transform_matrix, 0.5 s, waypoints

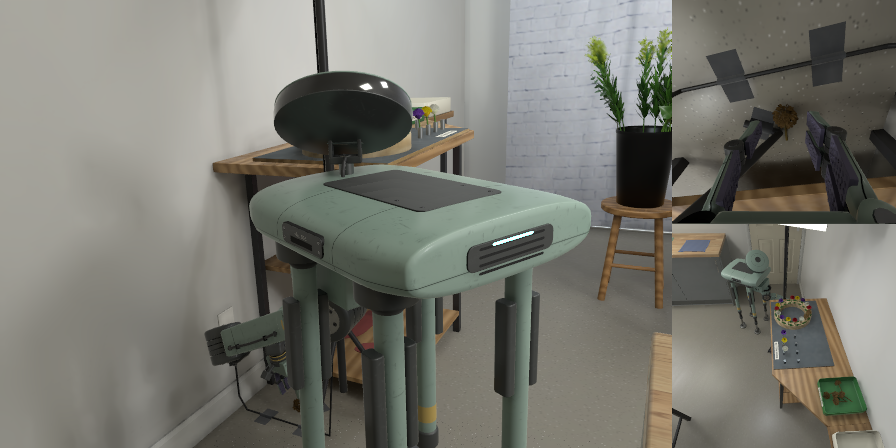R 776 -144 92, 7 -25 -97, 96 27 0, 56. Base. Camera -710 568 1130, 82 -51 -28, -54 -84 -6
matrix: -0.263 0.963 0.067 0.776 0.930 0.271 -0.247 -0.144 -0.256 -0.003 -0.967 0.092; gripper: 0.056
base: 0.000 0.000 0.000

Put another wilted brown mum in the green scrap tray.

matrix: -0.262 0.963 0.068 0.784 0.930 0.271 -0.247 -0.166 -0.256 -0.001 -0.967 0.027
